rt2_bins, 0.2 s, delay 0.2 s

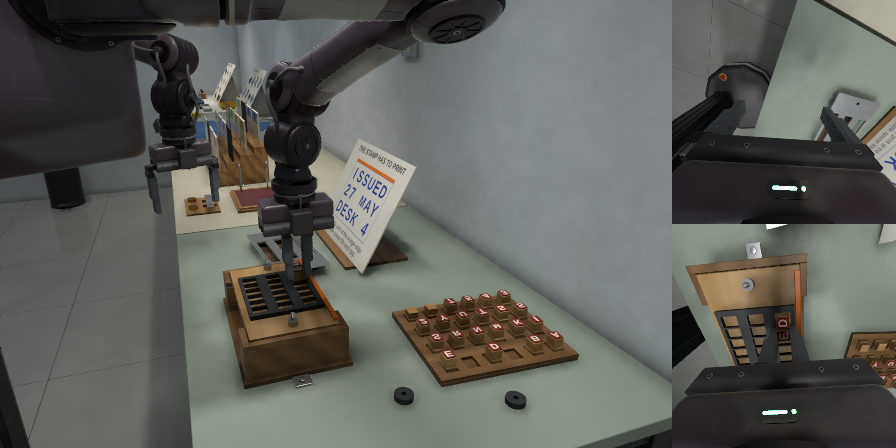R 348 -85 850, 0 0 -100, 91 -40 0, 17. L 330 257 891, 0 0 -100, 99 -13 0, 110. Base. Camera -87 -661 1203, 63 69 -36, 74 -67 -1

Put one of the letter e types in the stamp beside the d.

0 128 128 128 128 128 128 191 128 128 128 128 128 128 0 128 128 128
